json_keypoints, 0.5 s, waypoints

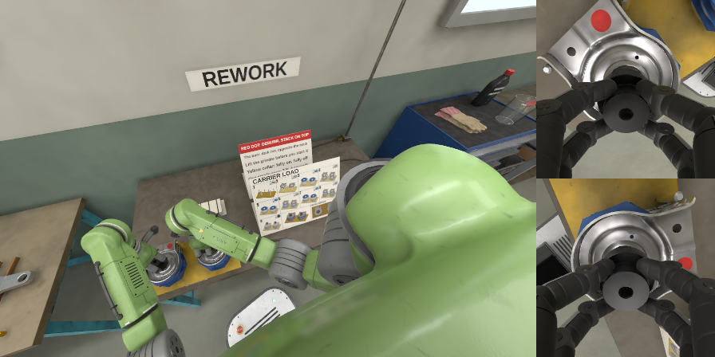R 403 13 154, 0 0 -100, 85 -52 0, 17, tips 19 -16 145, 18 17 145, -18 16 145, -18 -15 146. L 458 197 152, 0 0 -100, -84 -54 0, 15, tips 19 16 146, 18 -16 146, -18 -16 145, -18 16 146. Base. Camera 94 -42 865, 49 -35 -80, -57 -82 0
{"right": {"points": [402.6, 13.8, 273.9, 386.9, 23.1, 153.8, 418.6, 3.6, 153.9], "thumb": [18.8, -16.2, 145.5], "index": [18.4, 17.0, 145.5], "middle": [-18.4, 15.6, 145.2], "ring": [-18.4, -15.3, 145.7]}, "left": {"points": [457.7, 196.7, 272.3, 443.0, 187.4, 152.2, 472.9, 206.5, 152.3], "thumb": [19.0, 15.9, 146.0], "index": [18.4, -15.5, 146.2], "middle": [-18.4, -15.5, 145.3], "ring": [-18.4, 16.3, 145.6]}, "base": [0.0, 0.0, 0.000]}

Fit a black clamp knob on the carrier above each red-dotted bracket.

{"right": {"points": [401.8, 12.9, 254.0, 392.7, 19.1, 133.9, 411.9, 7.0, 134.0], "thumb": [17.9, -2.3, 139.6], "index": [20.4, -7.0, 134.5], "middle": [-16.4, -5.4, 135.2], "ring": [-16.4, 8.5, 134.4]}, "left": {"points": [458.1, 196.9, 253.4, 449.9, 191.2, 133.4, 467.4, 202.2, 133.5], "thumb": [18.0, -0.2, 139.1], "index": [20.4, 8.5, 135.2], "middle": [-16.4, 7.5, 134.3], "ring": [-16.4, -6.7, 135.6]}, "base": [0.5, -0.2, 0.000]}
